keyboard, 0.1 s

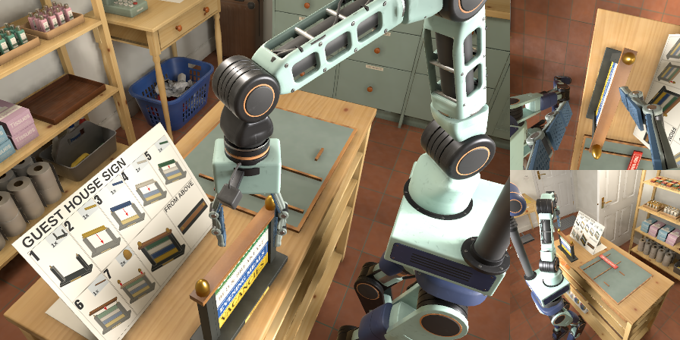R -17 562 471, 0 100 -1, -100 0 1, 80. Base. Camera 860, -1 66 75, 100 1 0

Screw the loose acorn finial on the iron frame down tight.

> d5 r1 w2
